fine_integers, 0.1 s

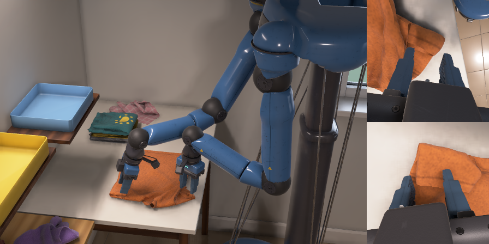R 571 91 48, 30 -2 -95, 28 -95 11, 41. L 331 88 56, 6 -1 -100, -83 55 -6, 38. Base. Camera 228 1590 1232, 7 -86 -51, -100 -8 0
57102,9053,4765,30076,4639,4531,4101,33057,8796,5640,-14659,27217,-675,3765,0,0,0

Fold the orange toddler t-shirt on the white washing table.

57896,9347,4731,30366,2336,4606,4101,32968,8988,5513,-13607,27833,-528,3465,0,-4,0
